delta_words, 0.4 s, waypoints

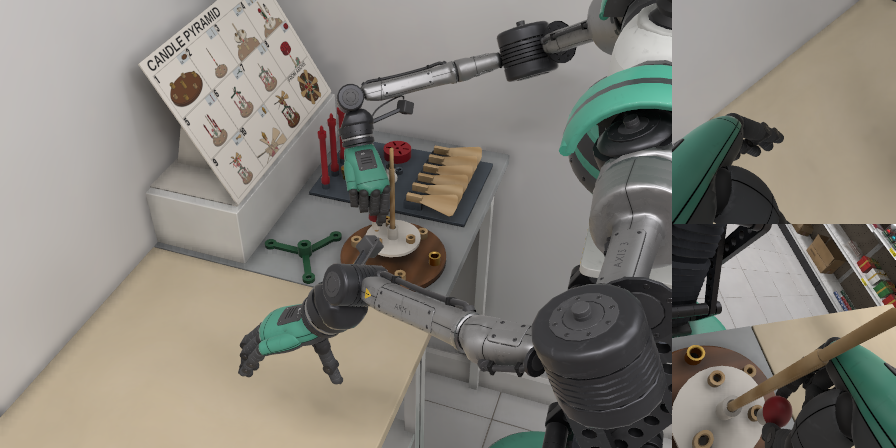R 24 949 1214, 0 100 1, 25 1 -97, 14, tips 16 26 124, 16 64 125, 7 45 63, -11 43 55, -22 42 51. L -102 849 753, 1 100 0, 94 -1 -35, 96, tips 15 12 123, 21 -106 124, 4 -106 125, -13 -107 122, -28 -104 102. Base. Camera 1075, -3 62 78, 100 6 0

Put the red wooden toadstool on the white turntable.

R right 3 down 12 near 7 ccw 2 close 14t501511497i501489497m500500501r500500500l500500500 L right 0 B500500500
